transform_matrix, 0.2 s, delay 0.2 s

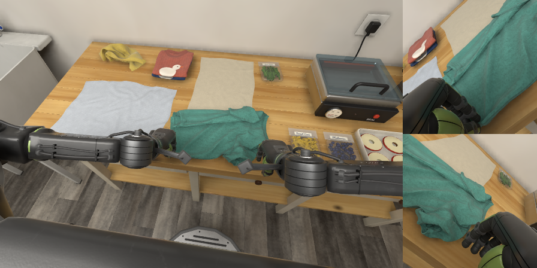R 362 -138 907, 0 -1 -100, 100 6 0, 28, tips 12 25 123, 23 68 127, 4 67 126, -13 68 122, -27 69 110. L 382 153 870, 0 -1 -100, -100 7 0, 0, tips 16 -40 125, 22 -53 126, 5 -50 126, -13 -47 122, -28 -49 110. Base. Head 8 56. Camera 105 10 1427, 55 8 -83, 14 -99 0
right matrix: -0.059 0.998 0.005 0.362 0.998 0.059 -0.009 -0.138 -0.010 0.004 -1.000 0.907; gripper: 0.028; thumb: 0.012 0.025 0.123; index: 0.023 0.068 0.127; middle: 0.004 0.067 0.126; ring: -0.013 0.068 0.122; little: -0.027 0.069 0.110
left matrix: -0.068 -0.998 -0.003 0.382 -0.998 0.068 -0.009 0.153 0.010 0.002 -1.000 0.870; gripper: 0.000; thumb: 0.016 -0.040 0.125; index: 0.022 -0.053 0.126; middle: 0.005 -0.050 0.126; ring: -0.013 -0.047 0.122; little: -0.028 -0.049 0.110
base: 0.000 0.000 0.000
head: 0.141 0.977

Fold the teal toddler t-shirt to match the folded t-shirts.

right matrix: -0.057 0.998 0.005 0.390 0.998 0.057 -0.010 -0.123 -0.010 0.004 -1.000 0.909; gripper: 0.027; thumb: 0.013 0.025 0.123; index: 0.022 0.068 0.126; little: -0.028 0.069 0.110
left matrix: -0.068 -0.998 -0.003 0.382 -0.998 0.068 -0.010 0.153 0.010 0.002 -1.000 0.869; thumb: 0.021 -0.085 0.097; index: 0.018 -0.026 0.112; middle: 0.005 -0.036 0.118
head: 0.139 0.976
